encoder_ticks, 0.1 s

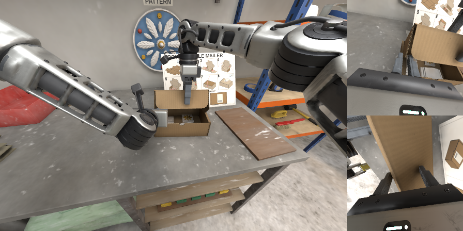R joints 109 3 -106 45 -60 100 -49, 534 -49 156, -15 0 -99, 99 0 -15, 73. L joints 124 17 -131 128 -147 77 130, 488 74 121, 91 -1 -40, -1 -100 -1, 14. Torso joints 307. Base. Head 0 37. Camera 126 0 374, 80 0 -60, 0 -100 0
3293,2081,842,2555,1361,3189,1485,73,3464,2237,555,3509,380,2927,3525,14,307,0,0,2048,2049,2472

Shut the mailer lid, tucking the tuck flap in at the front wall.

3318,2138,814,2705,1351,3091,1556,73,3501,2248,576,3576,415,2956,3535,28,308,0,0,2048,2049,2472
